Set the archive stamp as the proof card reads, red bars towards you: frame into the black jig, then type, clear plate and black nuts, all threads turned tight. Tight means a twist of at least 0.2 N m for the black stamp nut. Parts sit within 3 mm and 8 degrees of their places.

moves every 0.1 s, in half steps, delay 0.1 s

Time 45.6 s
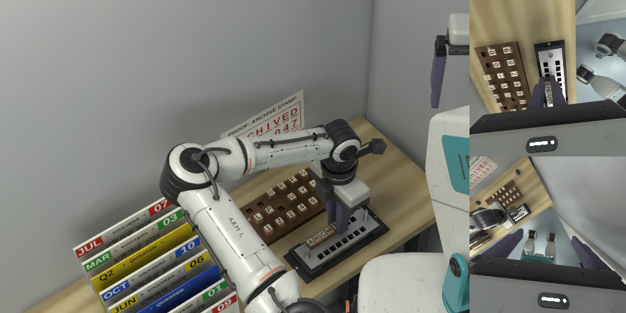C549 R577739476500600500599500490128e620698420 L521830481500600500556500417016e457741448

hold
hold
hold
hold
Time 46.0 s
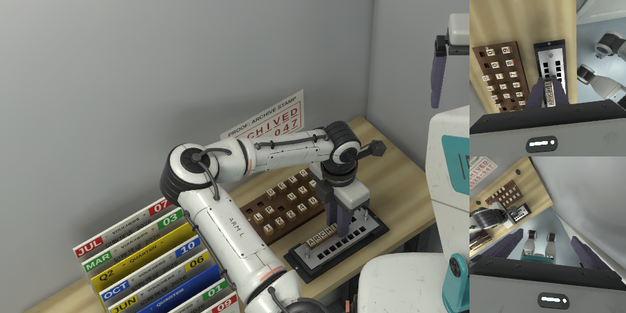C549 R577739476500600500599500490128e620698420 L521832481500600500556500417023e457742449

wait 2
L500472500
L497450504500500500503
L483460526e497484492
L469484554500502500500e500496498
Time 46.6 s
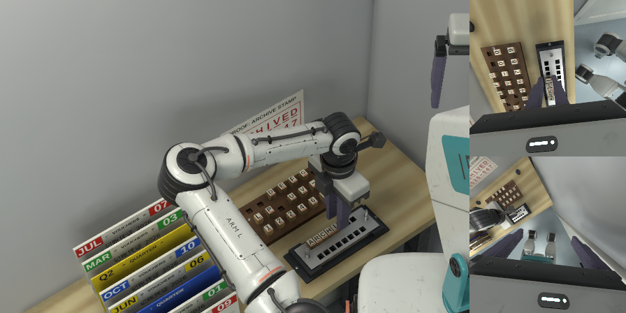C549 R577739476500600500599500490128e620698420 L521825482500600500555500417023e456740448

L459498570e502506504
L455504576
L457512574500500500500
L460520566
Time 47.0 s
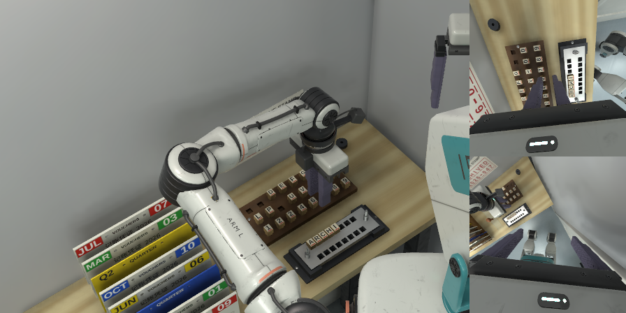C549 R577739476500600500599500490128e620698420 L513824495500600500555499416026e457741448

L472520546
L484516528
L494522513
L498532502500500500474
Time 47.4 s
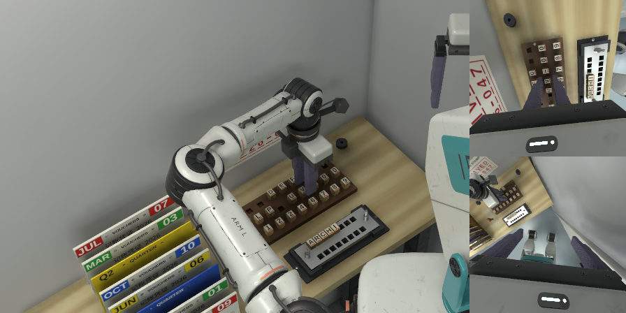C549 R577739476500600500599500490128e620698420 L506829507501600499555499416026e459745451

L500524500
hold
hold
hold
